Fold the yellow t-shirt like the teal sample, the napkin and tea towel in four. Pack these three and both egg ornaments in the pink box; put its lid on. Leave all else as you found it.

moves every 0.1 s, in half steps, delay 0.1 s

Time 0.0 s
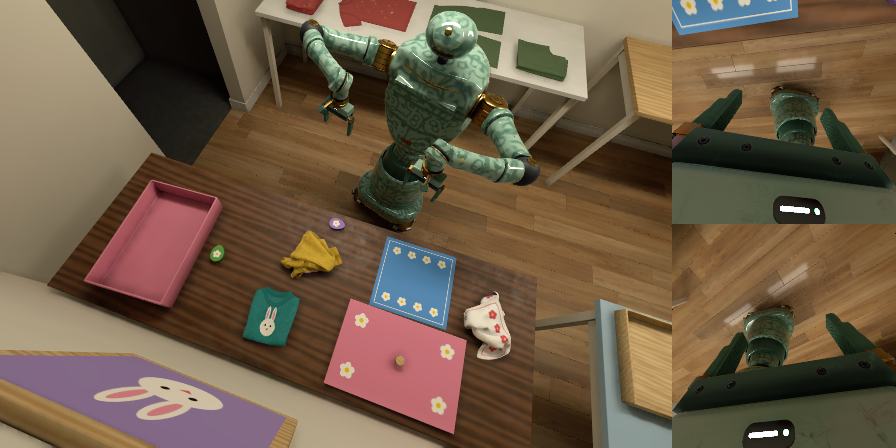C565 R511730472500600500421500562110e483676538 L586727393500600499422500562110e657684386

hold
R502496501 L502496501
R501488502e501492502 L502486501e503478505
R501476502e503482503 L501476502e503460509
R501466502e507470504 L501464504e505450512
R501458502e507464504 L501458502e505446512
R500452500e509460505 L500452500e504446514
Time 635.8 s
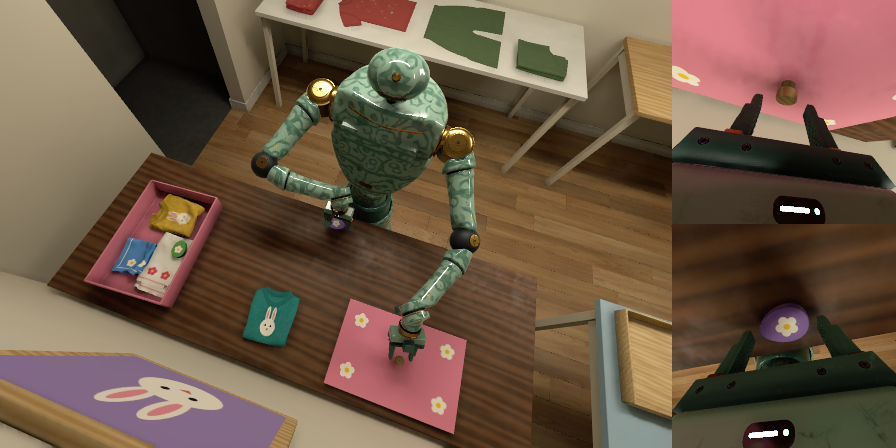C565 R512775382500600500406500533087e445707405 L564766250495582442600500491058e613713337

R499514502 L500506494
L499502498
hold
hold
R500498500500500500497 L501504498
R500500500500500500496 L501510496500500500497
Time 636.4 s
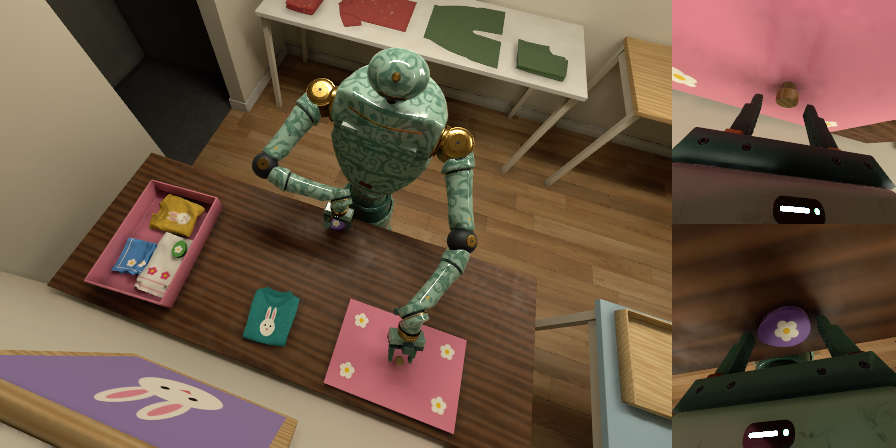C565 R512778382500600500406500533087e445709405 L564768249495582442600500491058e611713337

R500500500 L502512494
R500500500500500500496 L502512494
L500512494
R501498502500500500496 L499512496498500499497
R501498502 L502512494
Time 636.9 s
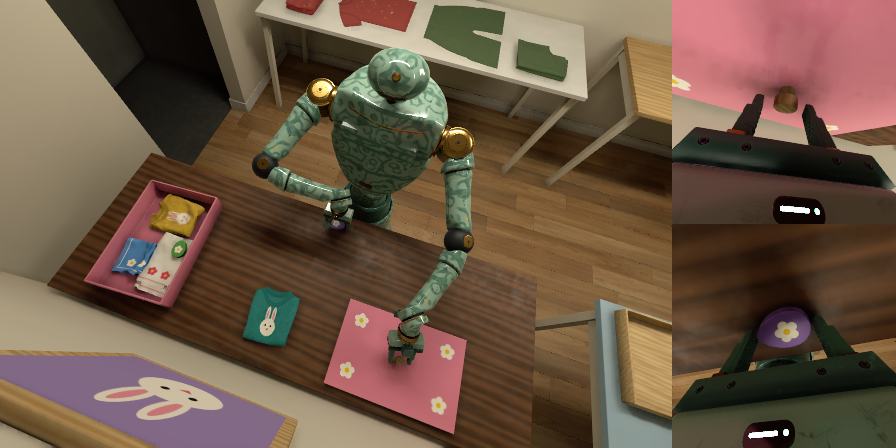C565 R512778381500600500406500533079e445709405 L564771247495582442600500491055e608714337

L501512496
L499506498
L500502500
hold
hold
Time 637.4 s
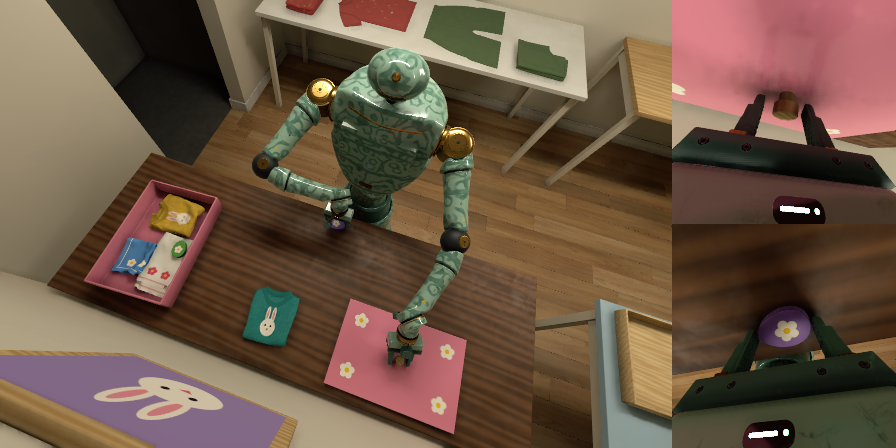C565 R512778382500600501406500533075e445709405 L564774246495581442600500491052e605714338

L500498500500500500460
L500498500500500500460
L500498500500500500460
L499498502500500500490
L499498502500500500490
L499498502500500500490
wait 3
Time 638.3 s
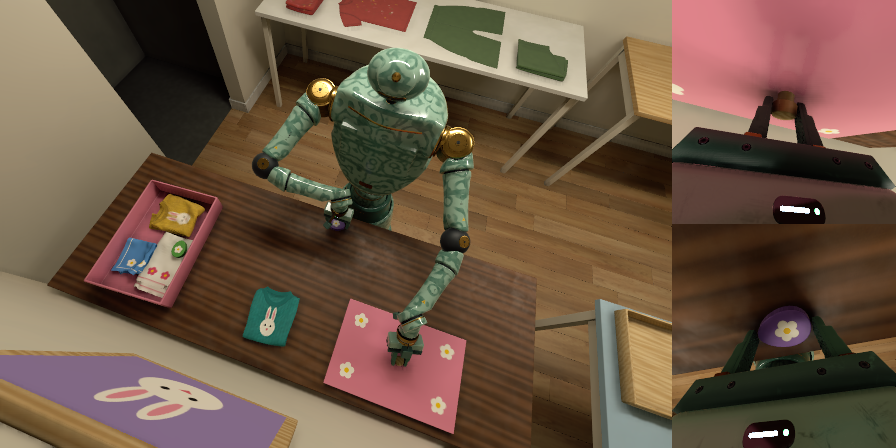C565 R512778382500600501406500533075e445709405 L564774246495581442600500491031e605714338

hold
L499494502
L499488502
L499482502
L501476502
L503474505
L501470509
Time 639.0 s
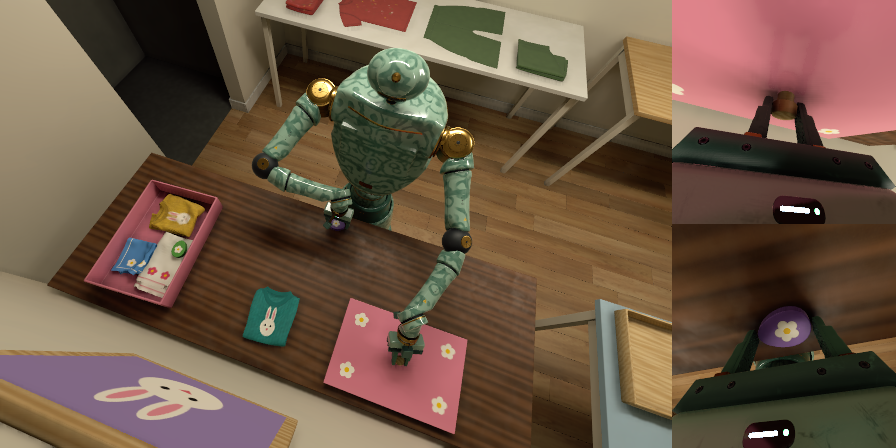C565 R512778382500600501406500533075e445709405 L564771246495582442600499491031e607714337

L503468511
L502468513
L504468516
L503468518
L503478511
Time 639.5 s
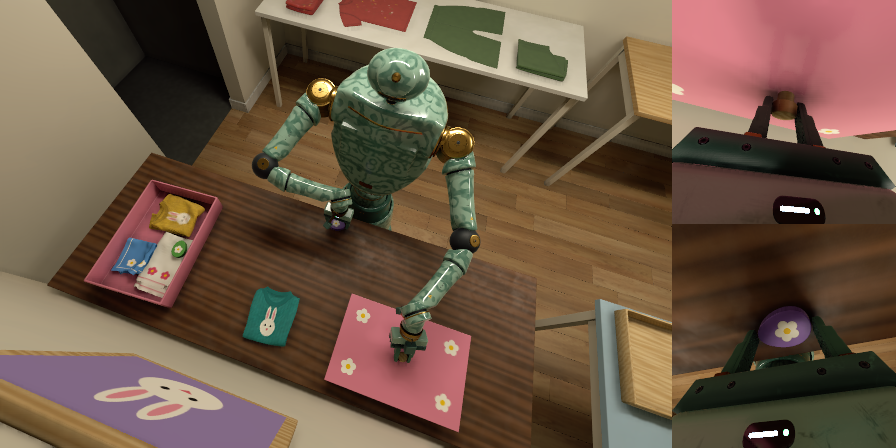C565 R512778382500600501406500533075e445709405 L565764249495581442600499491031e613712337

hold
hold
hold
R499498502498500499496
hold
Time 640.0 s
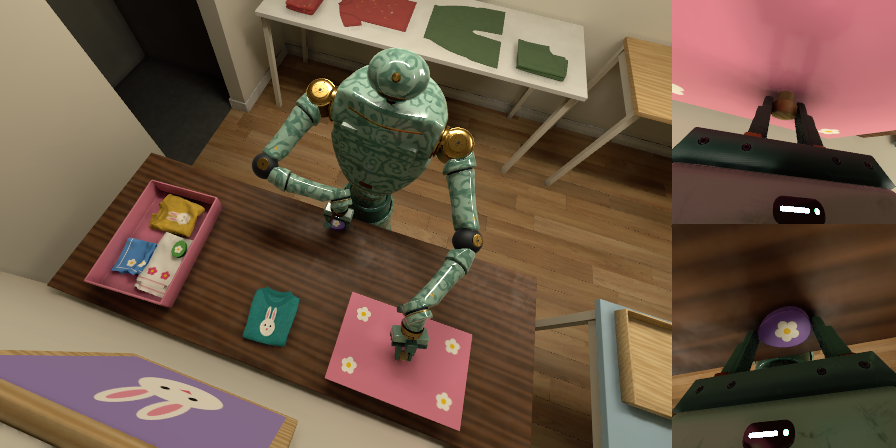C565 R512778381500600500406500533075e445709405 L565762250495581442600500491031e615712337

R499500502500500500496
hold
R500500500499500502496
hold
hold
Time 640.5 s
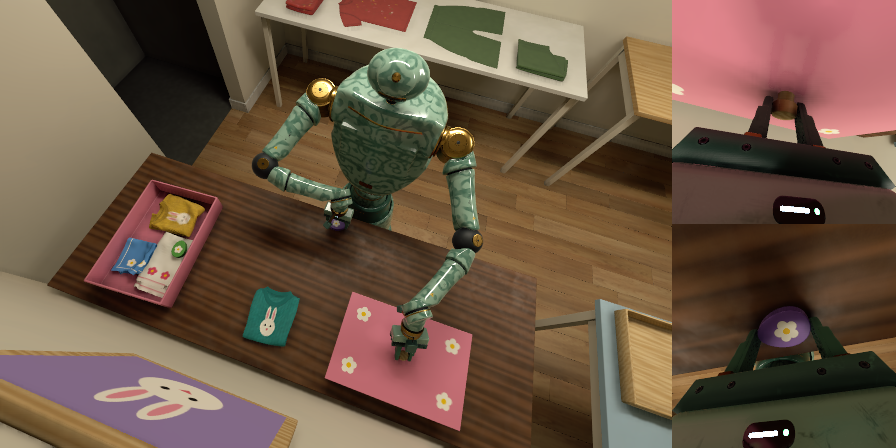C565 R512778381500600500406500533069e445709405 L565762250495581442600500491031e615712337

R501500502
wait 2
R499486502 L504480520499504502500
R498474501 L508468536499508502500
R498466501 L512460543500508500500
R498468501 L509464545500508500500
R494470500 L506468544500510500500
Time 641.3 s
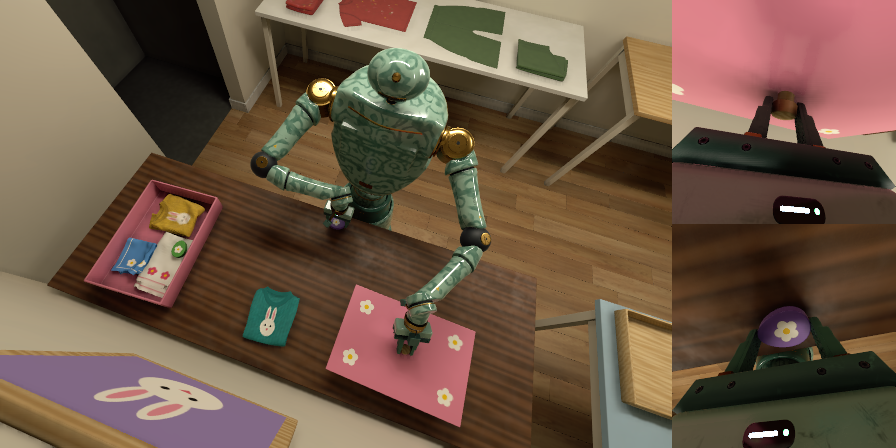C565 R512773381500600500406500533069e445706404 L566757256492581442599500487031e622711338

R494468500 L506470544500510500500
R494468500 L506468542500510500500
R492470498 L504470541500510500500
R488470498 L502474540500512500500
R482470497498500499500 L500476540500514500500
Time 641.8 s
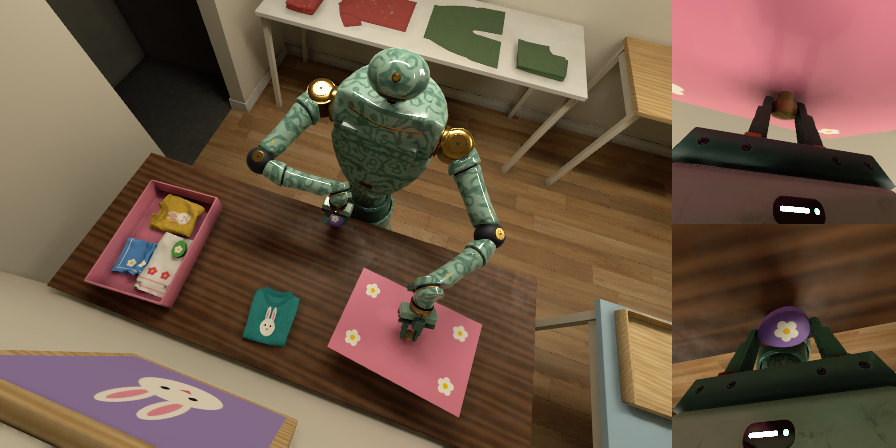C565 R511766381500600500406500533069e443700404 L568751265488581443598500479031e633709341

R473470492496500501500e478484516 L500476540500516500500
R462468486 L498478541500518500500
R450468480495500503500 L495478543500520500500
R440468477495500503500 L494478540500520500500
R432470475495500503500 L492480541500518500500
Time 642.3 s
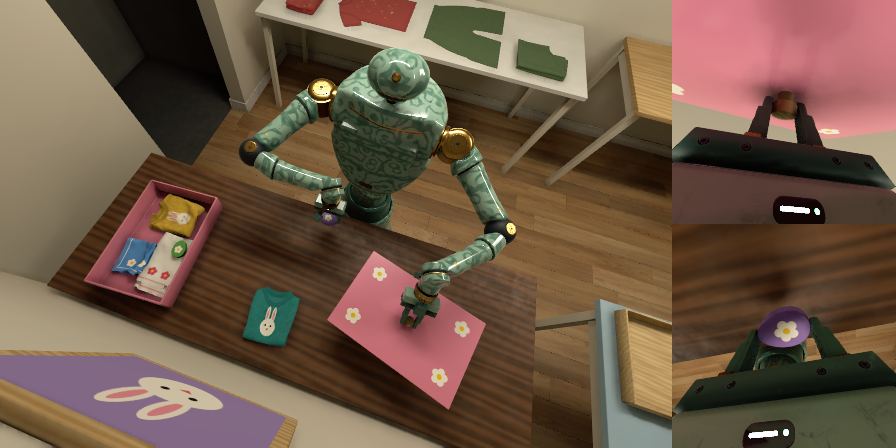C565 R503758378499600498406500533069e436694409 L568746276480582446594500465031e641706344

R429470472495500503500 L490480541499518502500
R428472468495500503500 L490482539499520502500
R430476468495500503500 L491484537500520500500
R436482470495500503500 L489488536500518500500
R442484472495500503500 L488488534500520500500
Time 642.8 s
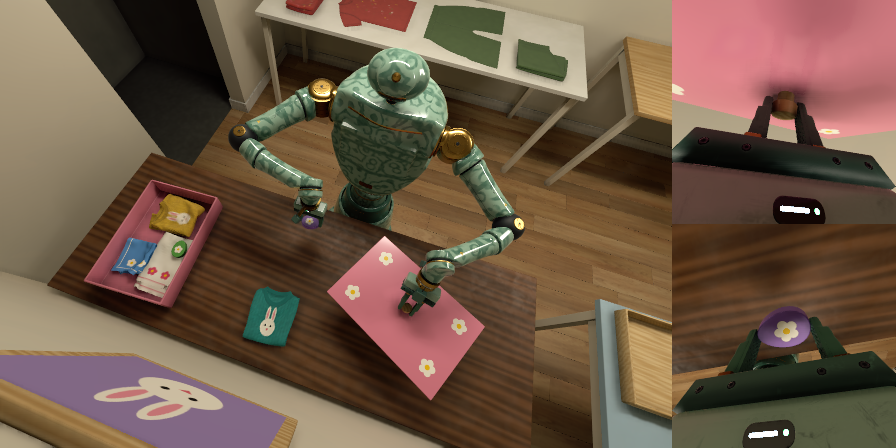C565 R483750370497600493405500533069e428689419 L565741287469581451584500446031e647704347

R446486471 L486490531500522500500
R451488470498498501500 L487490529500522500500
R452492471498498501500 L486490531499522502500
R452492471495498503500 L487490529499522502500
R453490469 L485492529500522500500
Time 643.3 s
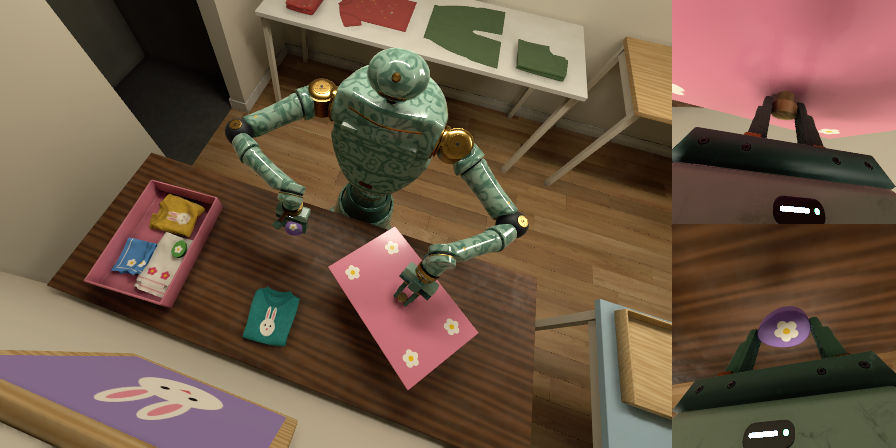C565 R469747362497599490405500532069e425688424 L561740295459581459571500430031e649702348

R457492470498498501500 L483492528498522499500
R457494468498496501500 L481494528500522500500
R458494466 L482494526500522500500
R458496466497498503500 L482494526500522500500
R463498470497498503500 L483494522499520502500
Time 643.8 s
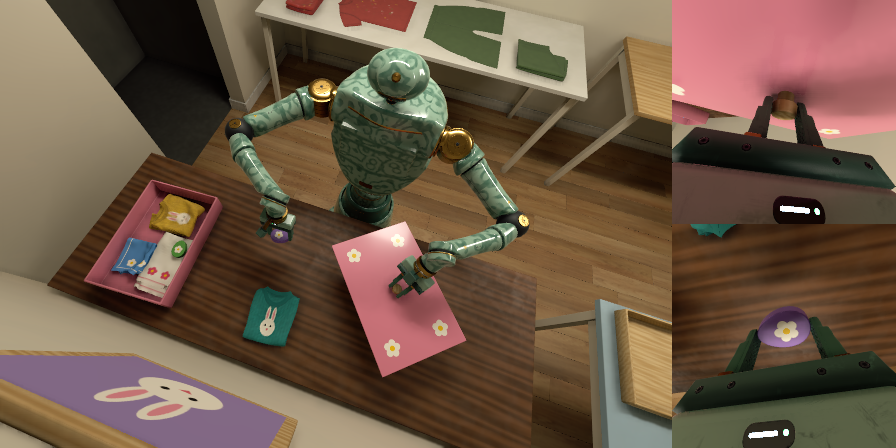C565 R457746353496599488404500529069e425689424 L557739302451582469554500416031e649702348

R479498481 L490494514499512502500
R494498494498500499500
hold
hold
R499498502 L501496502
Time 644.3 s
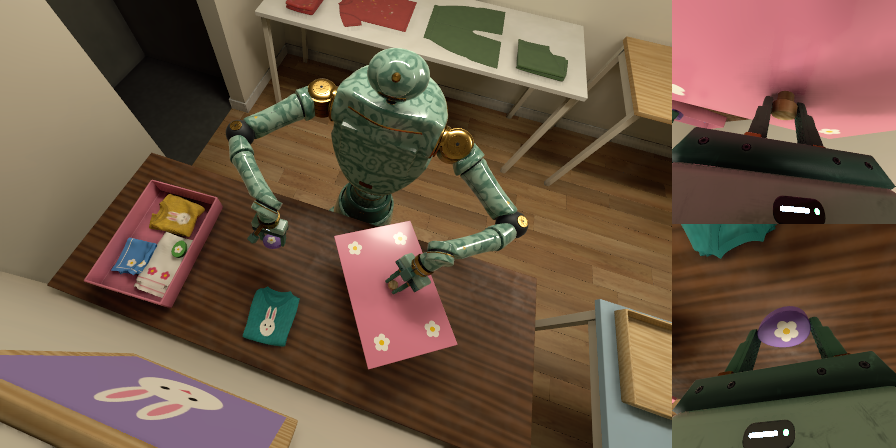C565 R452745348495599486404499528069e426690423 L554739305448581473546500411031e649703348

B501496500
B502489500
B503481499
B503473499
B504465498
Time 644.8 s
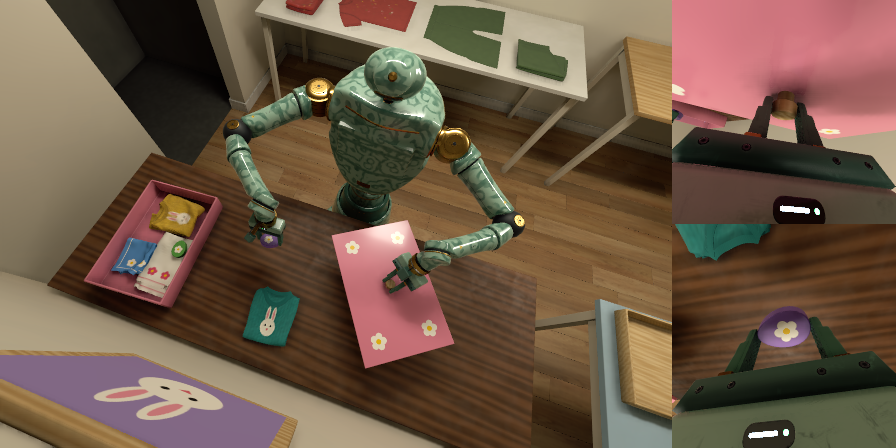C565 R449745349495599486404499528069e422689424 L552739305448581473546500411031e645703349

B506459498
B507452498
B508447499
B508442498
B509437498
